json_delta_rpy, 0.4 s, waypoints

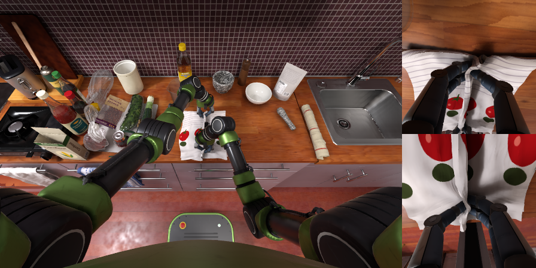R 470 -20 898, 0 -1 -100, 0 -100 1, 0, tips 0 -11 145, 12 3 146, -12 2 146. L 684 -20 898, 0 2 -100, 0 -100 -2, 0, tips 0 10 145, 12 -3 147, -12 -4 147. Base. Head 0 60. Camera 100 0 1700, 50 0 -87, 0 -100 0

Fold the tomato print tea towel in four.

{"right": {"position": {"x": -2.0, "y": -0.4, "z": 13.0}, "rotation": {"roll": -0.1, "pitch": 0.2, "yaw": 0.0}, "thumb": {"thumb_x": 0.0, "thumb_y": 25.5, "thumb_z": -14.3}, "index": {"index_x": 0.0, "index_y": -19.3, "index_z": -11.1}, "middle": {"middle_x": 0.0, "middle_y": -19.5, "middle_z": -11.3}}, "left": {"position": {"x": -1.0, "y": 0.8, "z": 13.4}, "rotation": {"roll": 0.1, "pitch": 0.1, "yaw": 0.0}, "thumb": {"thumb_x": 0.0, "thumb_y": -26.5, "thumb_z": -15.3}, "index": {"index_x": 0.0, "index_y": 21.8, "index_z": -12.2}, "middle": {"middle_x": 0.0, "middle_y": 20.3, "middle_z": -11.4}}, "base": {"forward": 0.2, "left": 0.0, "turn_left": 0.0}, "head": {"pan": 0.1, "tilt": 0.0}}
